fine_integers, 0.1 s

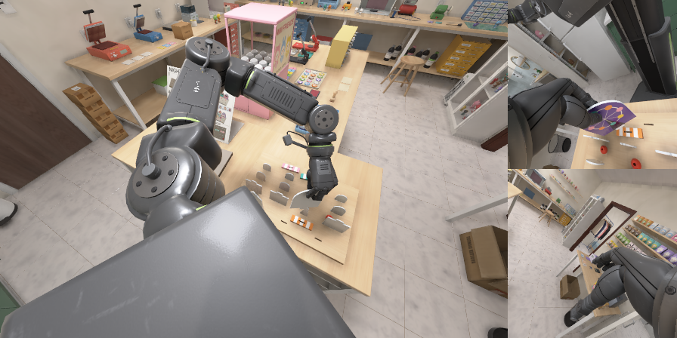R 480 -350 1312, 38 0 -92, 92 0 38, 81, tips 13 -10 103, 18 89 104, 3 90 105, -11 90 102, -24 88 86. L 352 164 1045, -3 -8 -100, 45 89 -9, 0, tips 13 -30 105, 21 -42 106, 6 -43 106, -9 -35 50, -18 -34 45. Base. Head 57 54. Camera 93 62 1474, 32 50 -81, 84 -55 0
48021,-34973,131232,20070,20026,4015,8060,1258,-1039,10328,1774,8902,10426,332,8965,10527,-1054,8995,10216,-2368,8787,8574,35197,16412,104500,-7246,-30389,1361,1,1278,-3013,10490,2053,-4226,10563,592,-4323,10567,-865,-3459,4967,-1801,-3376,4485,0,0,0,9939,9346

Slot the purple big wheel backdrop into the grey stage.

48005,-34968,131225,20078,20017,4001,8060,1252,-1034,10330,1776,8897,10428,330,8961,10529,-1056,8989,10218,-2368,8783,8577,33797,23040,104152,-1312,-31296,1500,0,1339,-3819,10206,1912,-3901,10401,527,-3898,10365,-885,-3478,4956,-1749,-3321,4512,-1,-1,-2,9912,9345
